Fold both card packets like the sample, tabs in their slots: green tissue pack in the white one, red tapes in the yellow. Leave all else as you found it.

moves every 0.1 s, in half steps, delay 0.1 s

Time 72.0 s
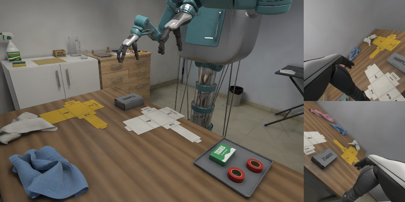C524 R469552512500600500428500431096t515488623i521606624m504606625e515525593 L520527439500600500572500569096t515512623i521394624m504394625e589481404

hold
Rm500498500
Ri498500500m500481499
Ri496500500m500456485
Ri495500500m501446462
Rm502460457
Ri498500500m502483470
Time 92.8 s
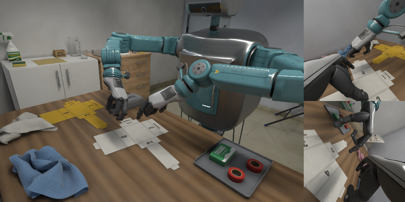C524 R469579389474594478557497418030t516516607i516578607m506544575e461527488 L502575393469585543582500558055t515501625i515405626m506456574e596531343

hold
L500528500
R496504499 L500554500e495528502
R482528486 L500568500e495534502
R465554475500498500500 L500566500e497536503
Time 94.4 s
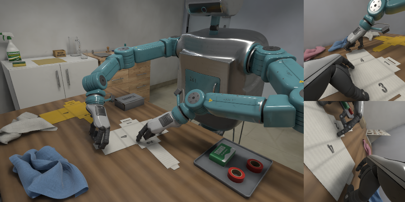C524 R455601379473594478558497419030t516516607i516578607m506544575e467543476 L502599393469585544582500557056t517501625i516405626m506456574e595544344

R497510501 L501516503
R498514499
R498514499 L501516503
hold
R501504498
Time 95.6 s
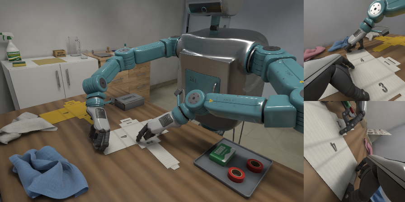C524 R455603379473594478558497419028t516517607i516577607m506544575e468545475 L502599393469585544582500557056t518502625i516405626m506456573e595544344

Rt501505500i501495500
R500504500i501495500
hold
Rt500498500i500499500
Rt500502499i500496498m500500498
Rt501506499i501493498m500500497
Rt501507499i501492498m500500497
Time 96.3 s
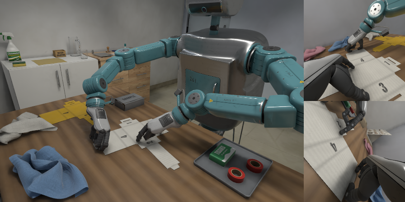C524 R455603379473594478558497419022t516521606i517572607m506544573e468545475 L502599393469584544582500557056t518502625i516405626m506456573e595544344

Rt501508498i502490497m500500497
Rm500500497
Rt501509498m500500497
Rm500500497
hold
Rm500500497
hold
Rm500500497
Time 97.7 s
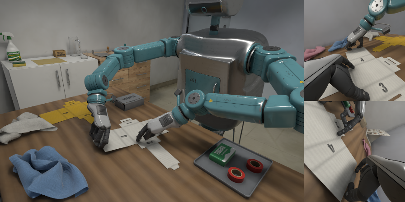C524 R455599379469592475557497418022t517521607i517571608m506545563e466542478 L502599393469584544582500557056t518502625i516405626m506456573e595544344

R513446511486500518500e480444535
R516446515486500520500
R521448517486500520500
R527450519486500518500
R531454521486500518500
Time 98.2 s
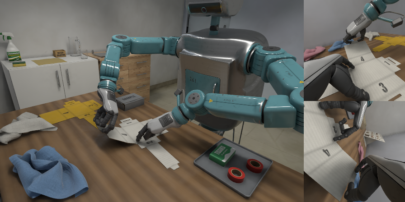C524 R459586382454582465558498419021t517522607i517571608m506545563e461530486 L501599393469584544582500557056t518502625i516405626m506456573e595544344

R534460524486500518500
R537462525486500520500
R540466529486500520500
R542470529486500518500 L501516503
R542476529486500518500
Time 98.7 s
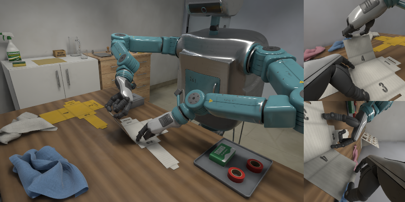C524 R468575388440567456558498419021t517522607i517571608m506545563e459530495 L501599393469584544582501557056t518502625i517405626m506456573e595544344

R532486523490500515500t500504499i500495498
R517492511t500499500i499500500
Ri500501500
R500500500t499498499i500503500
Rt499497500i500505500m500500502
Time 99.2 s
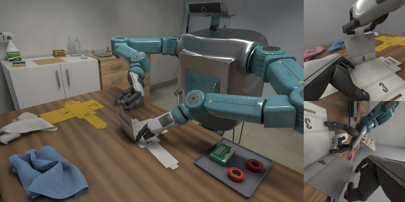C524 R475571392434557451558498419022t517521607i517571608m506545563e458533498 L501599393469584544582500557056t518502625i517405626m506456573e595544344

Rt499495501i499507500m500499506
Rm500500506
Rm500500506
Rt500499500m500500505
Rm500499504
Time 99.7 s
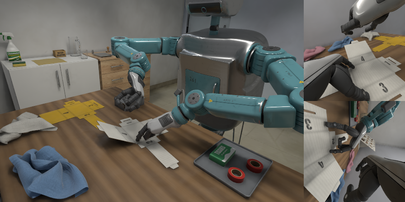C524 R475571393434558451558498419030t516516608i516579608m506544570e458533498 L501599393469584544582500557056t518502625i517405626m506456573e595544344

R491490494501500498500
R478470485502500494500
R476466484504500495500m500500501e501458496
R487482490e501472496
hold
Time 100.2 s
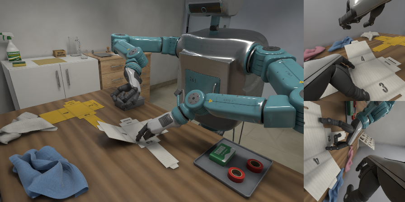C524 R472567390436560452558498419030t516516607i516579608m506543574e458528497 L501599393469584544582500557056t518502625i517405626m506456573e595545344

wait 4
R498504499
hold
hold
hold
R493506495502512490500t500504499i500495500
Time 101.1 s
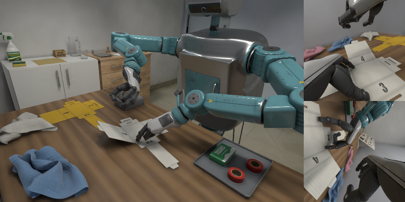C524 R471566390436560453558499419030t516516607i516579608m506543574e459527497 L501599393469584544582500557056t518502625i517405626m506456573e595545344

R488512491504524480500
R487516489504530478500
R487516490506530479500t501504500i501495500
R487516490506530479500
R487516490506532479500t500503500
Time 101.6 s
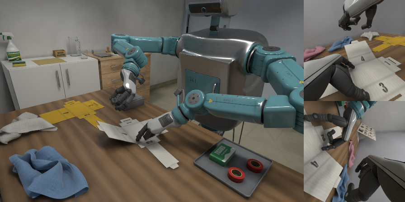C524 R469570389437571467541494409023t516520607i516573608m506543574e460529492 L501599393469584544582500557056t518502625i517405626m506456573e595545344

R487516490506532479500t499498499i500499499
R487516490504530478500t499501499i500496498m500500499
R484516492504530478500t500501500i500501500m500501500e510500476
R484516492506530479500t500501500i500498500m500500499
R485514490506530479500t501501500i500502501m500500501
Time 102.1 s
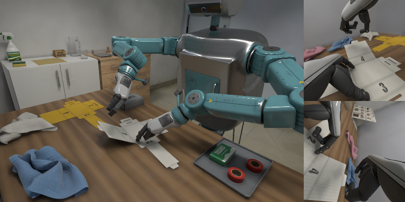C524 R466574387447584488513494401019t516522606i517569607m506544574e462531485 L501599393469584544582500557056t518502625i517405626m506456573e595544344

R485516490504530478500
R484518492504530478500
R484518492506530479500
R484516492506530479500
R484516492504530478500
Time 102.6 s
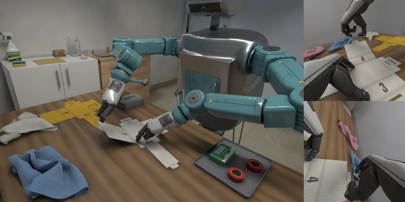C524 R463579386464593505484499401018t517524606i517570608m506544575e465532478 L501599393469584544582500557056t518502625i517405626m506456573e595544344

R484516492504530478500
R483518493506530479500
R484518492506530479500
R482518491505530481500
R481518493505532481500
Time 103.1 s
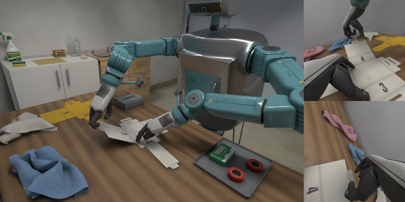C524 R460583384486598517458510410018t517524606i517570608m506544575e469535471 L501599393469584544582500557056t518502625i517405626m506456573e595544344

R483516493504532478500t499498500i499502500
R483518493504530478500
R483522493505528481500
R489538496504518489500
R496554499501506496500
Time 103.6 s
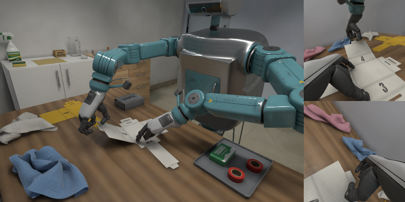C524 R456588383511597523438524425021t516522606i517572608m506544575e475537463 L501599393469584544582500557056t518502625i517405626m506456573e595544344

R498564499e504526500
R500560500
R506540502
R510516506
hold
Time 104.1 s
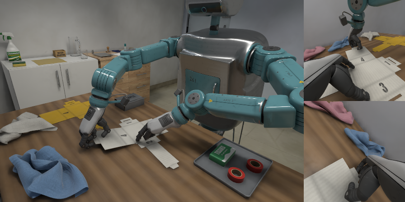C524 R457601383513596523437526427021t516522606i517572608m506544575e477543462 L501599393469584544582500557056t518502625i517405626m506456573e595544344

hold
hold
R505502504497500501500
R508502507494500504500
R506506507487500512500
